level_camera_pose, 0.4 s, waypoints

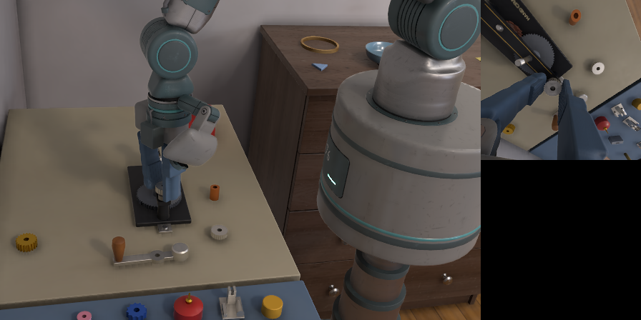R -62 581 828, 5 100 -5, 73 -6 -68, 27. Base. Camera 652, 5 52 85, 100 -10 0
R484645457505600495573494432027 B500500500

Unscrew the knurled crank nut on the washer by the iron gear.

R485645460507600501599493515019
